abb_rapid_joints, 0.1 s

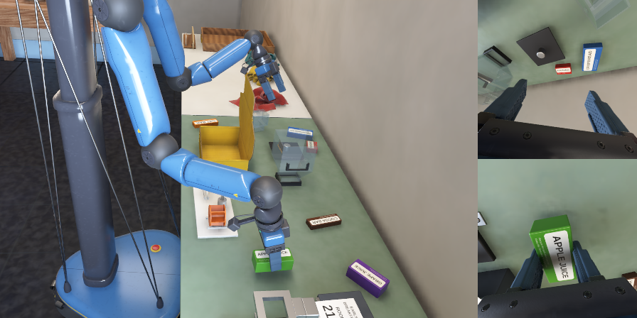R joints 32 13 86 8 -90 -42, 496 -443 62, 21 4 -98, -17 98 0, 47. L joints 21 10 113 26 -98 -41, 549 295 214, 49 -27 -83, 48 88 0, 94. Torso joints 746. Base. Camera 331 -1194 837, 5 84 -54, 100 -1 9
T_ROB_R: MoveAbsJ [32.4,13.2,86.4,8.0,-90.5,-41.7], vmax, fine, tool0;
T_ROB_R: g_MoveTo 47.0;
T_ROB_L: MoveAbsJ [21.5,9.7,112.9,26.0,-98.1,-40.8], vmax, fine, tool0;
T_ROB_L: g_MoveTo 94.0;
Set_torso [745.8];
Set_base [0.0,0.0,0.0];

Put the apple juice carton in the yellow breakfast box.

T_ROB_R: MoveAbsJ [28.7,8.1,98.4,7.8,-97.2,-36.5], vmax, fine, tool0;
T_ROB_R: g_MoveTo 45.0;
Set_base [0.1,0.0,0.0];
